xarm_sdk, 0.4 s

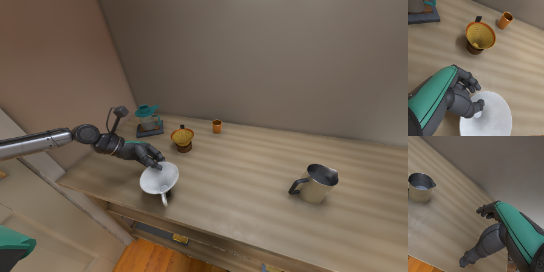R 364 -432 232, 0 0 -100, 100 0 0, 96, tips 15 -12 123, 21 106 124, 4 106 125, -13 107 122, -28 104 102. L 411 263 90, -15 -79 -60, -83 -23 50, 22, tips 15 -30 124, 21 -65 125, 4 -69 125, -13 -67 122, -28 -69 109. Base. Head 15 33. Camera 144 24 479, 73 23 -64, 26 -96 -4
right.set_servo_cartesian([364.2, -432.2, 231.7, -180.0, 0.0, 90.0])
right.set_gripper_position(850)
right.move_thumb(15.0, -12.0, 123.1)
right.move_index(21.1, 105.6, 124.2)
right.move_middle(3.9, 106.3, 125.3)
right.move_ring(-12.5, 106.7, 121.6)
right.move_little(-28.2, 104.3, 102.2)
left.set_servo_cartesian([410.9, 262.9, 90.2, 139.9, -38.5, -47.2])
left.set_gripper_position(192)
left.move_thumb(15.5, -30.0, 123.6)
left.move_index(21.2, -64.7, 125.0)
left.move_middle(4.0, -68.6, 125.5)
left.move_ring(-12.5, -66.8, 122.1)
left.move_little(-27.8, -69.0, 109.4)
base.move(0.0, 0.0, 0.0)
head.move(15.5, 32.5)

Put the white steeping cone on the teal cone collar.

right.set_servo_cartesian([364.3, -432.2, 231.7, -180.0, 0.0, 90.0])
left.set_servo_cartesian([409.4, 256.5, 85.4, 139.9, -38.5, -47.2])
left.set_gripper_position(130)
left.move_thumb(15.5, -32.0, 124.6)
left.move_index(21.2, -61.7, 126.0)
left.move_middle(4.0, -61.3, 125.3)
left.move_ring(-12.5, -61.8, 122.1)
left.move_little(-27.8, -64.0, 109.4)
base.move(0.0, 0.2, 0.0)
